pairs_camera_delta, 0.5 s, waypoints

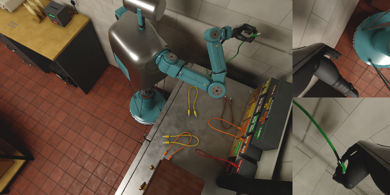R 544 -300 860, 87 44 -22, 49 -81 31, 3, tips 19 34 106, 19 58 108, 7 45 63. L -55 -287 1886, -56 69 45, -47 18 -86, 96, tips 15 12 123, 21 -106 124, 4 -106 125. Base. Camera 2282, -5 -39 -92

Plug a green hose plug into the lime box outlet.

R: position x=+0 y=+0 z=+0 grip=-3 thumb thumb_x=+2 thumb_y=+15 thumb_z=-7 index index_x=+2 index_y=-15 index_z=-10 middle middle_x=+0 middle_y=+0 middle_z=+0 | L: position x=+0 y=+0 z=+0 middle middle_x=+0 middle_y=+0 middle_z=+0
